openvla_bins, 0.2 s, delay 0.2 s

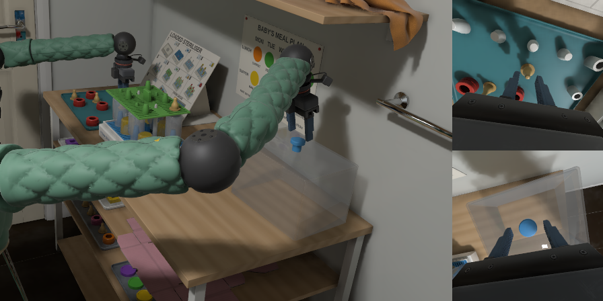R 204 -53 1470, 12 83 54, 53 41 -74, 64. L -407 -218 2112, -10 90 43, 51 42 -75, 33. Camera 798, 10 -90 -42

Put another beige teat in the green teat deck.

128 128 128 128 128 128 147 128 130 129 128 128 128 76
